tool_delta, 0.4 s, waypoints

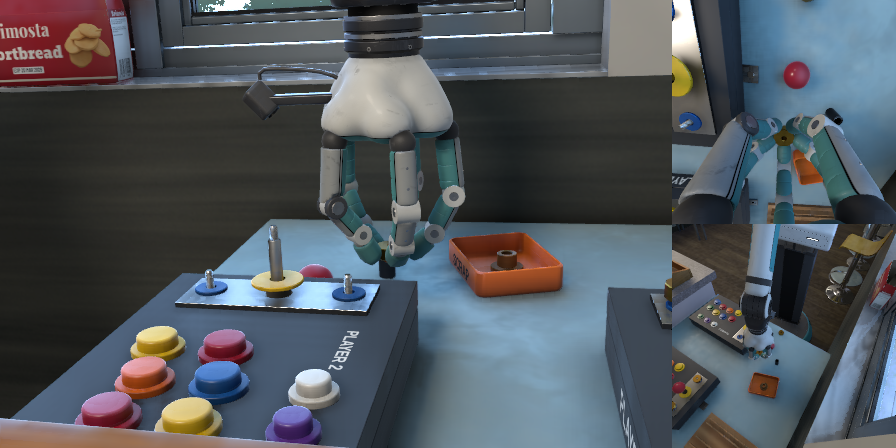R 34 193 596, 0 100 0, 88 0 48, 21, tips 0 -17 146, 16 -5 147, 11 15 147, -11 15 146, -17 -6 146. Base. Camera 1050, -1 28 96, 100 5 0

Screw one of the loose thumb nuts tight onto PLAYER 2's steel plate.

R458453438500500507486t500509495i487504493m493489493r507490493l510504494 B500500500
